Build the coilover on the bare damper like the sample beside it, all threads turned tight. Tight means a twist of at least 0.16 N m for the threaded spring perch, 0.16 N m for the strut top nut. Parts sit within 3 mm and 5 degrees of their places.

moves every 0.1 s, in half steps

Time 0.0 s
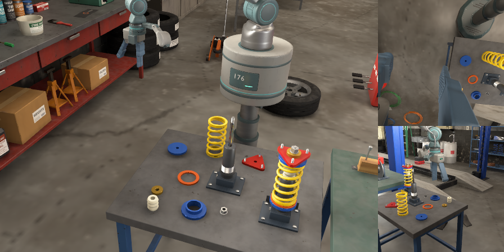C532 R448649620499600500588500452090e519527649

R503496501
E503510
E511534
E521568
E530599
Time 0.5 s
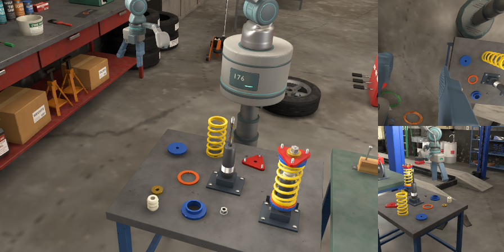C532 R448649620500600500588500452090e519527649

E537620
E538624
E534611
E525582
hold
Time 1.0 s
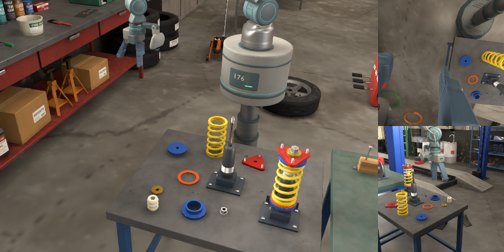C532 R448649620500600500588500452090e519527649

hold
hold
hold
hold
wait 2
B500498500
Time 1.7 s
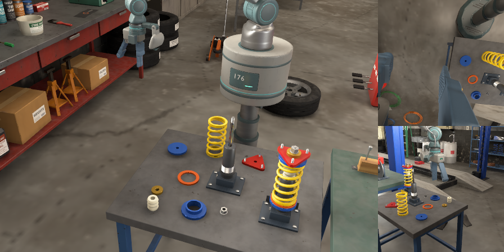C532 R448649620500600500588500452090e519527649

B502490500
B506478500
B509465500
R497502502 B511454500
B513446500
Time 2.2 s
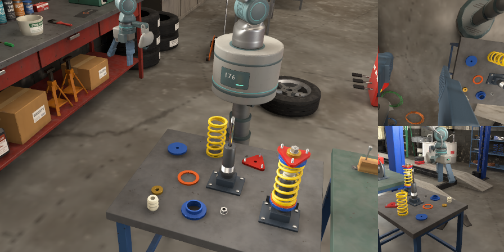C532 R434649623499600500588501452090e504527652

B514442500
B514440500
B514442500
B513447500
B511454500
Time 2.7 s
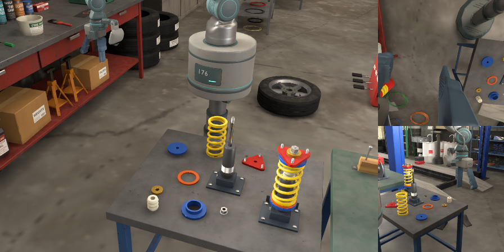C532 R402649632500600500587500452090e474527661

B508464501
B505477501
B503490500
hold
hold
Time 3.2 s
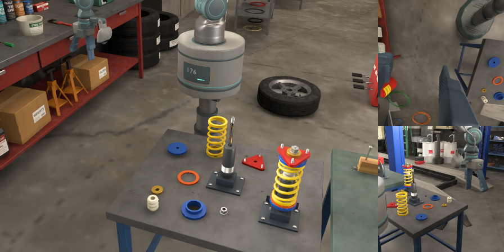C532 R392649635500600500588500452090e463526664

hold
hold
hold
hold
hold
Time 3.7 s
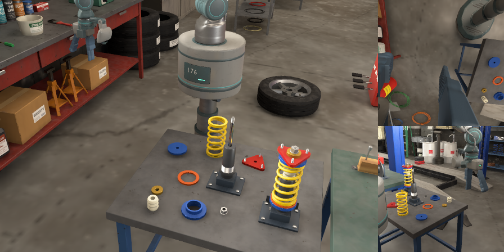C532 R392649635500600500588500452090e463527664

R511506496500500500490
R523520487501498502500
R540540478500498504500
R555554468500496504500
R564562463503496505500
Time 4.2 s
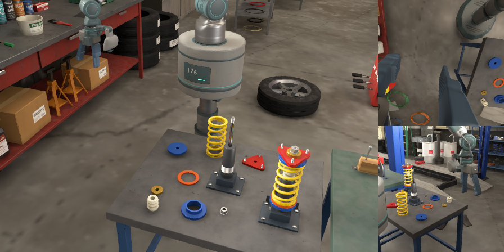C532 R400658630498600500588502453080e464527660

R567566460504496507500
R567568460502496508500
R568568461501496506500
R568568462500496504500
R567568460498496505500
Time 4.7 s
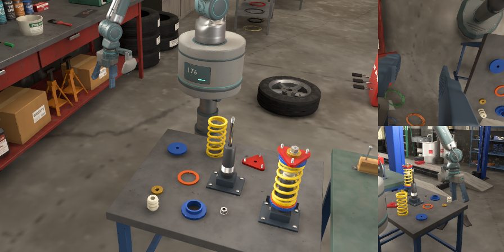C532 R417677619492600503590509457080e466533647

R569568458497496504500
R568566457496494502500
R568558451496490502500
R567548444495486502500
R567536433491482504500
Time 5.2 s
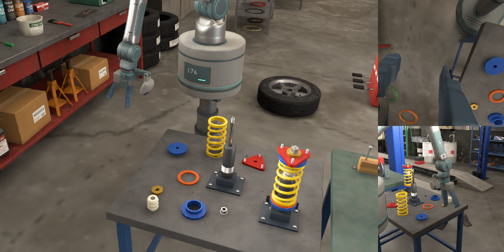C532 R435694605489599499593510464080e469542632

R565526423487478505500
R565522418487474505500
R565522418487474504500
R566522416482474502500
R567520416478474500500
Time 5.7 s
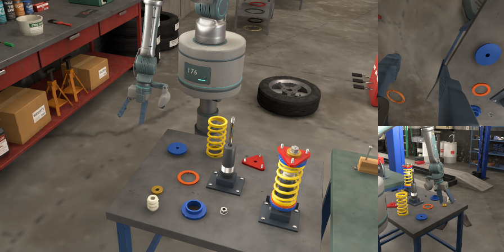C532 R452701582487598484598510485080e479548619

R570522420482474499500
R569522421486474497500
R569522419486474497500
R569520418486474494500
R567520417486474493500
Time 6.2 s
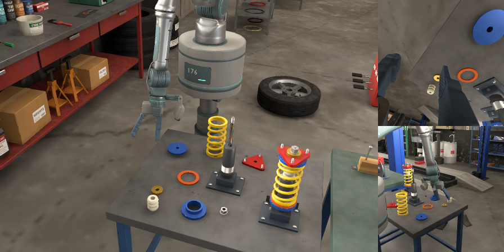C532 R471708559496595469599507508080e488557608

R565520418484474494500
R565520419485474494500
R565518419485476493500
R565518419485476492500
R566518417486474492500
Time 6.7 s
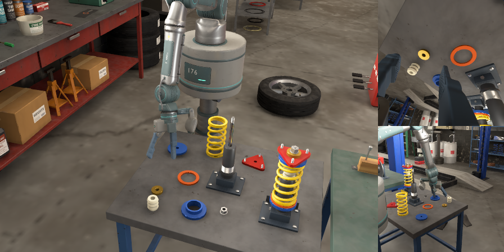C532 R489714536510590458595503531080e496568600

R564518416485474493500
R564518418486476492500
R565518419486476492500
R561516419487476491500
R560516421487478490500
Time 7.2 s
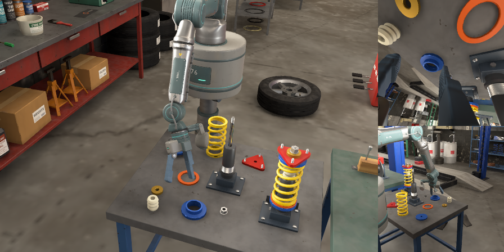C532 R507720514528584453585501552080e503585594

R554514428487480490500
R540508447491484492500
R522502466494490495500
R508498483
hold
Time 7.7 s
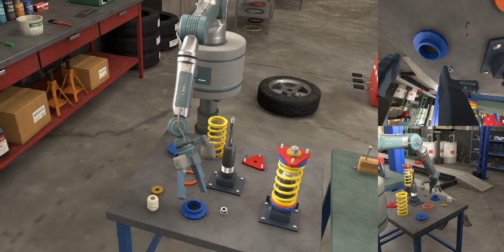C532 R517723501538580453578500563080e507599592

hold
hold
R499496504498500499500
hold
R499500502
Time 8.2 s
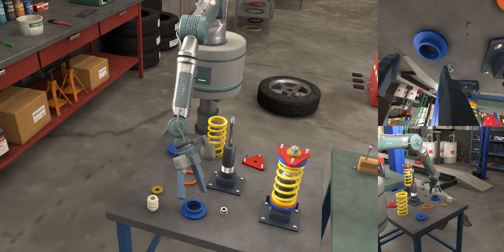C532 R517723501538579452578500562080e506599592

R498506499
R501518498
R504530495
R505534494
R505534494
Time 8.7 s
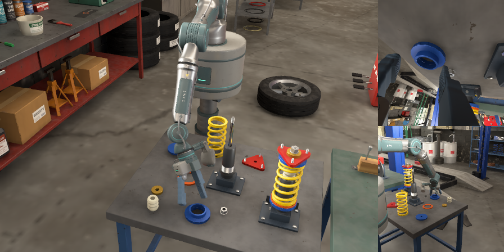C532 R518730499539579452578500563080e507607592

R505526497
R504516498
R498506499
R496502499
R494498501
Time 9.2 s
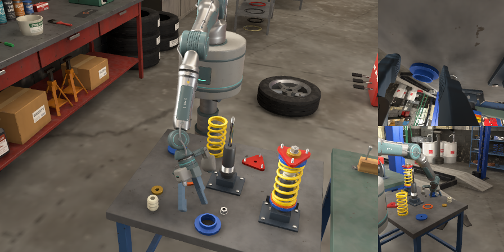C532 R518735498539579452578500563080e508615593

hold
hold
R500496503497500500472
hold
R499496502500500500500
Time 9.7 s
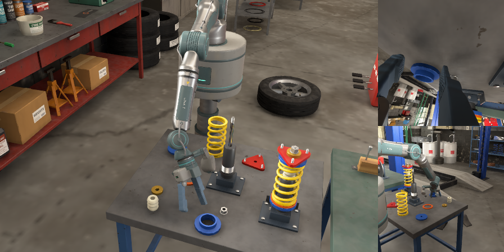C532 R518735498538578451578500562064e507615593

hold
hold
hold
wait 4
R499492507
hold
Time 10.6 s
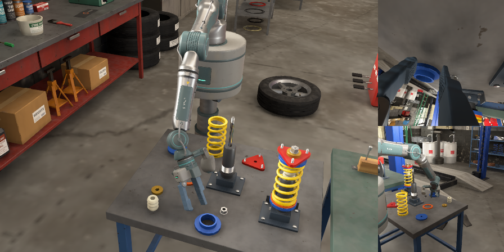C532 R518735498538579452578500562052e507614593

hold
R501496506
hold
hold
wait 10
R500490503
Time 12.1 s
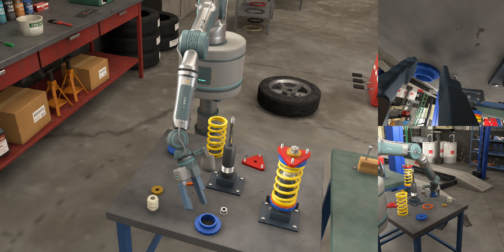C532 R518734498538579452578500562052e507614593

R500484503500500500528
R500484503
R499490504
R499490504
R498486506
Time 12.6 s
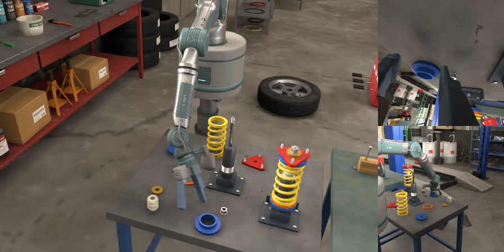C532 R518732498538579452578500563080e507611593

R498476509
R497468513
R495460516
R493460518
R496468515
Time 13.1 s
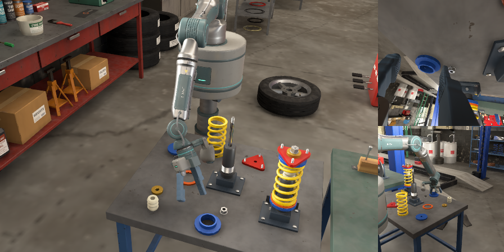C532 R516724501538579452578500562080e506600592

R497478510
hold
R499494504
hold
hold
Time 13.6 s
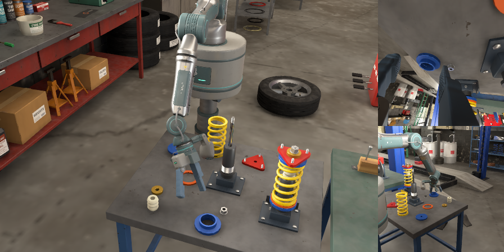C532 R516722502538579452578500562080e506597592

R503494492496504499500
R507492475492510497500
R513492454491518495500
R520488437491524496500
R526486428489528495500
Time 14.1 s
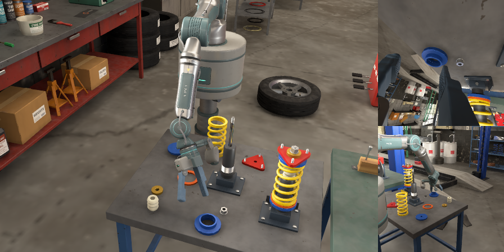C532 R519721492534575443585501553080e510601591

R528490428489530495500
R534498450493530496500
R540504477498526499500
R535506499502520501500
R525508513504512501500
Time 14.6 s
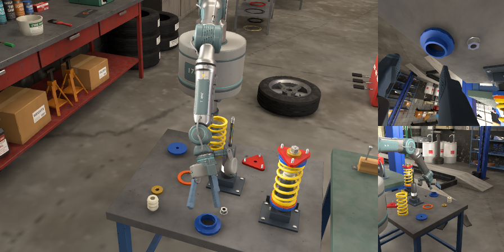C532 R528721480521572434595501530080e521606590

R511504512502506501500
R502498507
hold
hold
hold
hold
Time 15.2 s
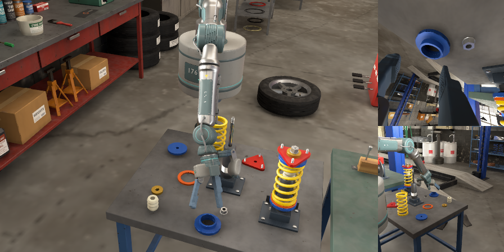C532 R530722481519573434596500528080e522606590

hold
R500494506
hold
R500496506
hold
R500496506
R501500504
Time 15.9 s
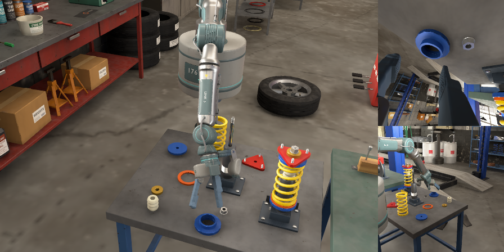C532 R530722481519573434596500528080e522606590

R501508502
R502520499
R504530495501500498500
R504534493
R504534493500500500500
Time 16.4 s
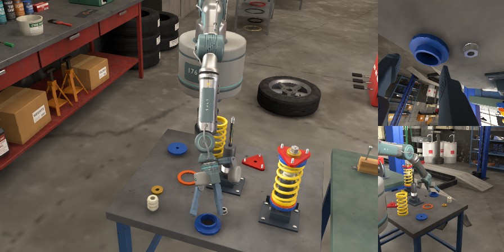C532 R531730479519573435596500528080e523616591

R504528493
R501518496
R498506501
R495498503
R494496505498500499472
